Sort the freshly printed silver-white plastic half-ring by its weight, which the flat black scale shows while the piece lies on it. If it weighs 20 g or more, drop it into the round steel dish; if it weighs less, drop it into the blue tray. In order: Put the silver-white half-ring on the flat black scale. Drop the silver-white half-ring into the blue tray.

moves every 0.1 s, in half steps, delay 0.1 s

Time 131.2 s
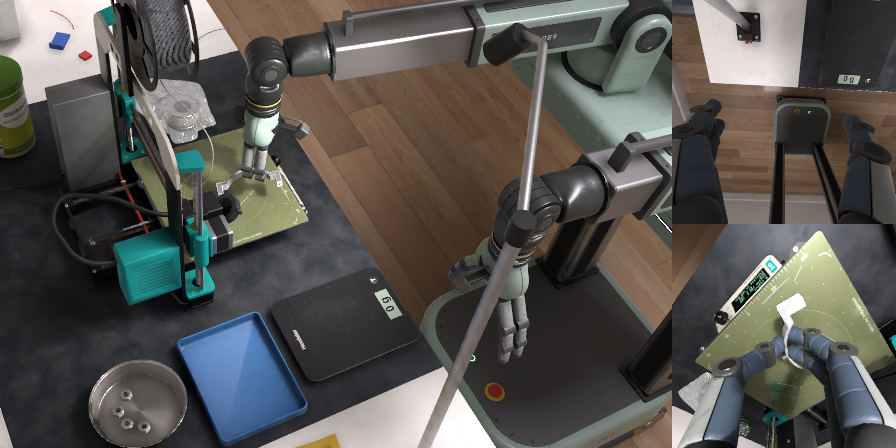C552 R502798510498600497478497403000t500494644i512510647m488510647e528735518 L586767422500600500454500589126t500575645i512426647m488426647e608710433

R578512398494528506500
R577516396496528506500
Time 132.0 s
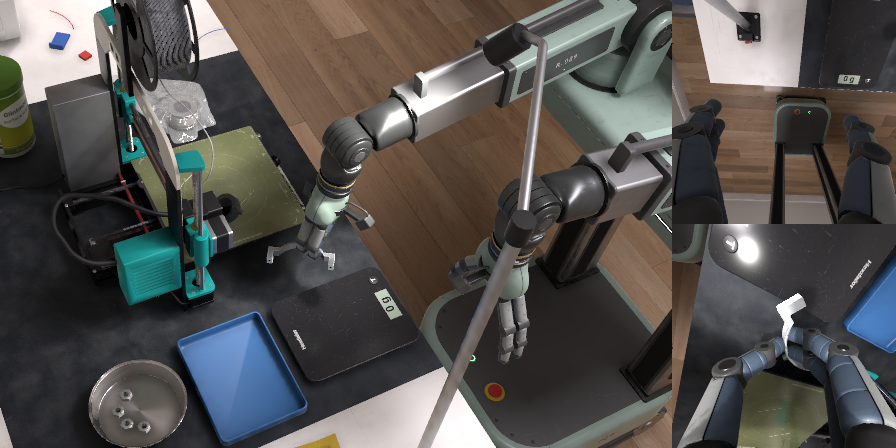C552 R529805473488599494446488417000t500494644i512510647m488510647e558741491 L586767422500600500454500589126t500575645i512426647m488426647e608710433

R574532399494528506500
R563536414496526506500
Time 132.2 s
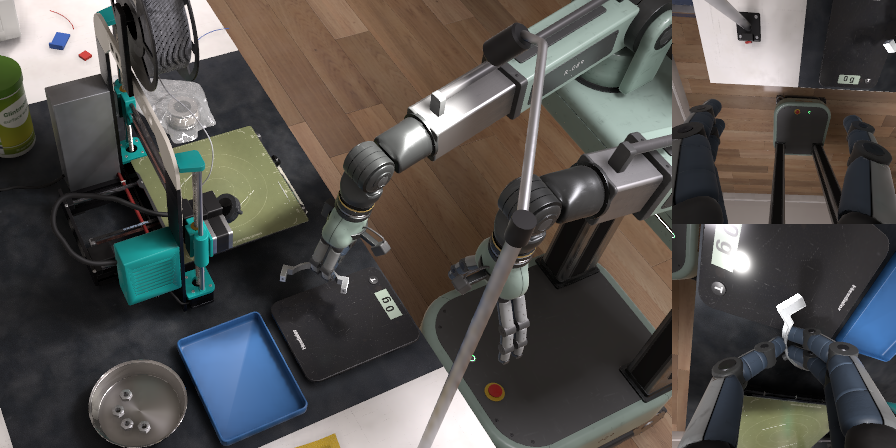C552 R536808464485599494439486422000t500494644i512510647m488510647e564743483 L586767422500600500454500589126t500575645i512426647m488426647e608710433

R547548441496522506500
R525550468497516503500i500478488m500478488
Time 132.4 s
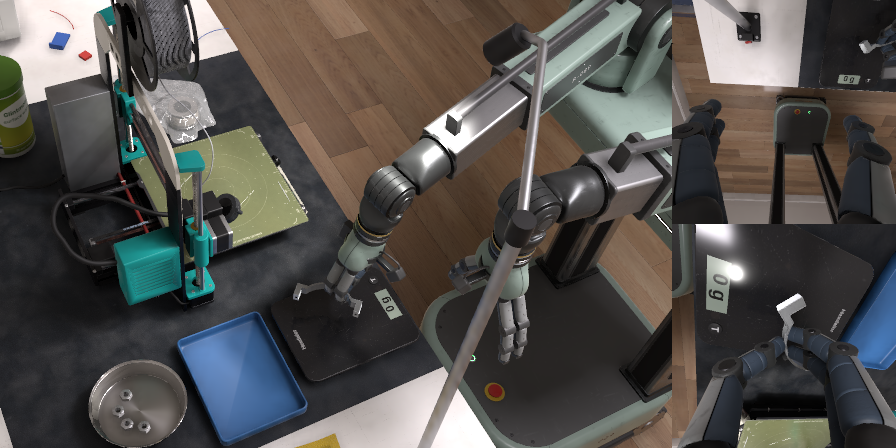C552 R542811456483598494433484428000t500494644i512510647m488510647e571746476 L586767422500600500454500589126t500575645i512426647m488426647e608710433

R512546487
R503530497498504501500t500511495i500489495m500488495
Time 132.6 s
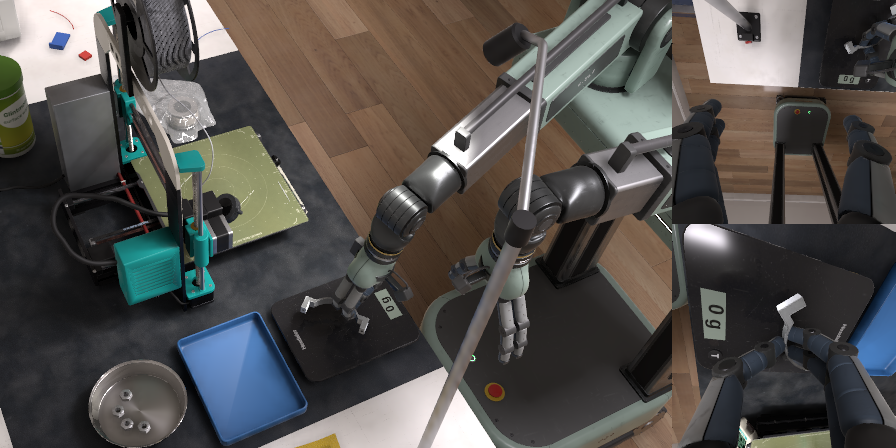C552 R545816452481598494429482432000t500494644i512510647m488510647e574750473 L586767422500600500454500589126t500575645i512426647m488426647e608710433

R502516499t500501500i500500501m500500501
Rt500498500i500502500m500502500
